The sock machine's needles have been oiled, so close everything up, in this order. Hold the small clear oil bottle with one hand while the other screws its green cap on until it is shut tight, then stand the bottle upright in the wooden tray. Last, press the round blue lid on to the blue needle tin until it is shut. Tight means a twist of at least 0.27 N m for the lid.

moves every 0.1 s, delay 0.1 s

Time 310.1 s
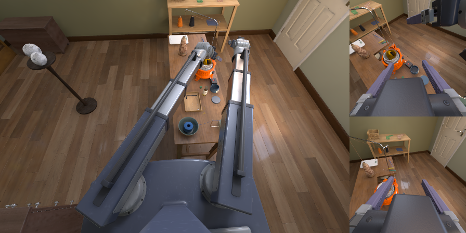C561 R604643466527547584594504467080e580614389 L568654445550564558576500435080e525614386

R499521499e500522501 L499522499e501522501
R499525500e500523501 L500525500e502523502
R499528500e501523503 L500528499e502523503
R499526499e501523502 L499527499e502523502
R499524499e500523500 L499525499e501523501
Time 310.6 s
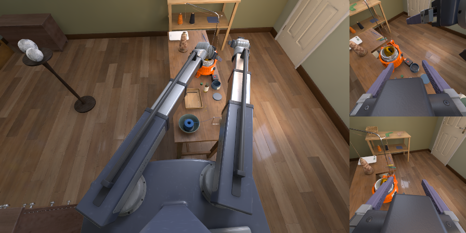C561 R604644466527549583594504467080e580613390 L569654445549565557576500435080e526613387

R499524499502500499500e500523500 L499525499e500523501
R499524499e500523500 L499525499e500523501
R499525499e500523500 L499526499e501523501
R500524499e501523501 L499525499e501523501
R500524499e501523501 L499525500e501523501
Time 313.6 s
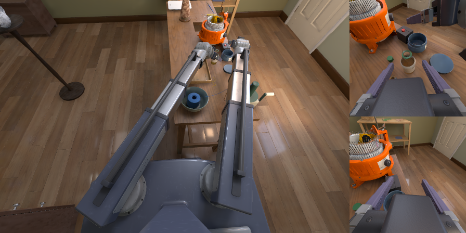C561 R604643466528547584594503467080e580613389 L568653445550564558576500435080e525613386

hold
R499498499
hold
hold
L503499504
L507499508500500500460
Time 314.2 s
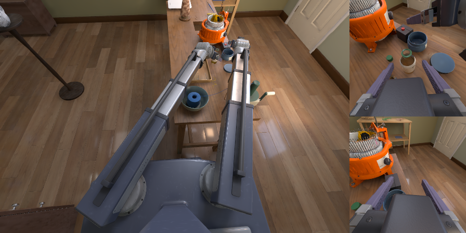C561 R604643466528547584594503467080e580613389 L569654445550564558576500435080e526613387

L506499506500500500460
L502499502500500500460
hold
hold
L499499499500500500460
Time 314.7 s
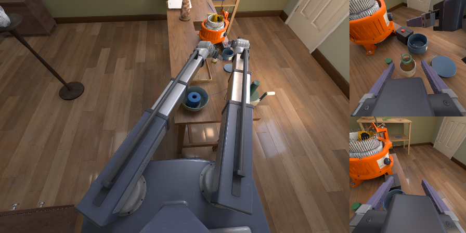C561 R604643466528547584594503467080e580613389 L571654447550564558576500435061e528613389

L499499499500500500460
L499499499500500500460
L499498500500500500460
L499498500500500500490
L499498500500500500490
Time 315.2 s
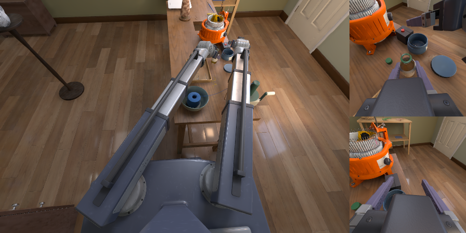C561 R604643466528547584594503467080e580613389 L571654447550565558576500435038e528613389

L500498499500500500490
hold
hold
hold
hold
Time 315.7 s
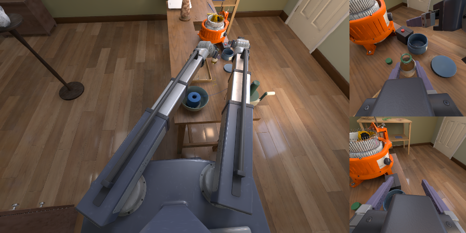C561 R604643466528547584594503467080e580613389 L571654447550564558576500435038e528613389

hold
hold
hold
L498498499
hold
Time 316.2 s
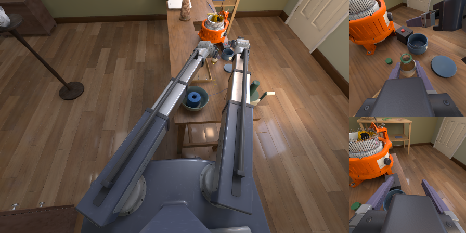C561 R604643466528547584594503467080e580613389 L571654447550564558576500435038e528613389

hold
hold
R499496499 L500496499
R499489499e500491500 L500489499e500491499
R499481500e500483500 L499481499e500483499
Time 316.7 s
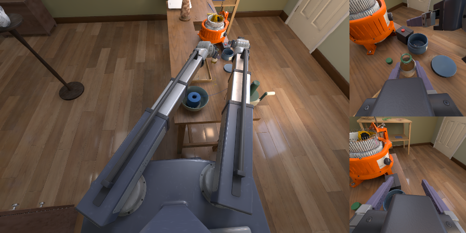C561 R604643465528547584594503467080e580612389 L571654447550564558576500435038e528612389

R499474500e500478500 L499474499e499478499
R499473499e500477499 L499472500e499477499
R500475499e500477500 L499475500e500477500
R500483499e501484500 L499482499500500500500e500484500
hold
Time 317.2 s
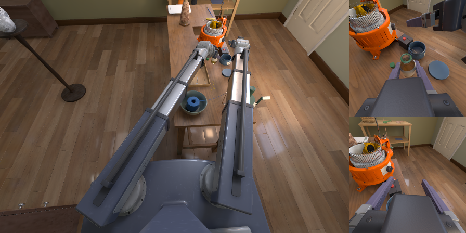C561 R604643466528547584594503467080e580613389 L570654447550564558576500435038e527613389

R499498499
L500499500
hold
hold
R488504498496497497466 L488499494500506500500
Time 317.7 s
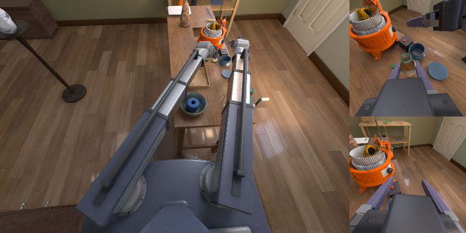C561 R604643466528547584594503467080e580613389 L571654447550564558576500435038e527613389

R474510497491493493500 L476500488499512501500
R461518496486489491500 L465500484499517501500
R453524496483487492500 L462500483499519501500
R450528497481487495500 L463499483499519500500
R450528498481488498500 L467498484499518500500
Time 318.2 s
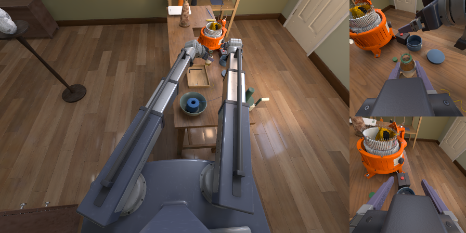C561 R587652464521561576598487484069e568613393 L556654441562565544558500418038e506613391

R452527499481488500500 L471498486500516500500
R455524499482489501500 L474497487500514499500
R463520499485491501500 L479497490501510499500
R471514499489493502500 L484498492501508499500
R484507499494496502500 L491498495
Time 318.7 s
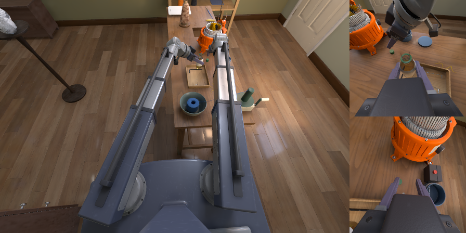C561 R564665465507583556599486508046e557613405 L542654435572564527535500406038e491613393

hold
hold
hold
hold
hold
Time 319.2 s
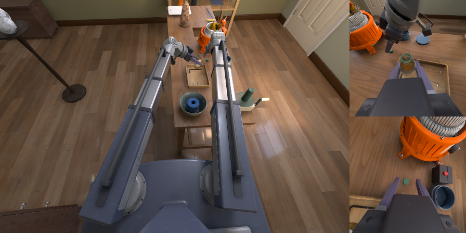C561 R563666465506584555599487509046e557613405 L542654434572564526534500406038e490613394

R500498500 L500499500
hold
hold
hold
R500504500495500500500 L500498499
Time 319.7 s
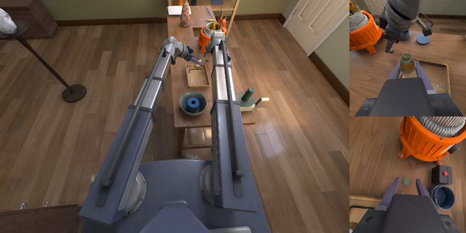C561 R563666465506584555599488509046e557613406 L542654435572564526534500406038e491613394

R500509500490500500500
R500513500485499501500
R500515499482499501500
R500514499480499501500
R499511499480499501500
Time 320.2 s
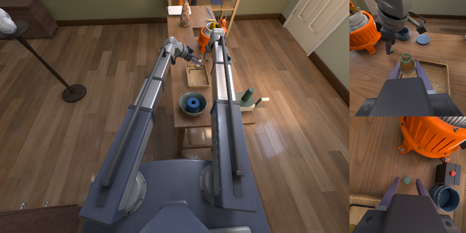C561 R563672465504594535599491512046e558613420 L542654434572564526534500406038e491613394

R499507499482500502500
R500504499483500502500
R500502498485500501500
R500500498487499501500 L500499499
R499499499491499501500
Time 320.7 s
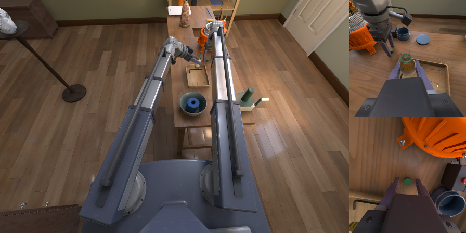C561 R563676464501600505599498515046e560613437 L542654434572564526534500406038e491613394

hold
hold
R500498499500500500460
R500498499500500500460
R500499499501500500460
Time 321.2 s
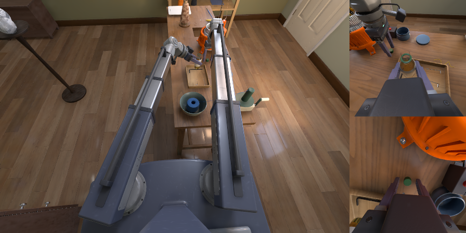C561 R563676464500600499599500515046e560613440 L542654434572564526534500406038e491613394

hold
R500498499500500500464
hold
hold
hold
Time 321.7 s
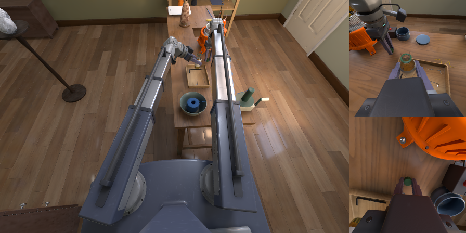C561 R563676464500600499599500515021e561613440 L542654434572564526534500406038e491613394

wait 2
R499497500 L499497499
R499492500e499494500 L499493499e500494501
R499485499e499486499 L500485499e500486501
R500476499e499481499 L500477499e499481501
R500470499e499477499 L500471499e498477500
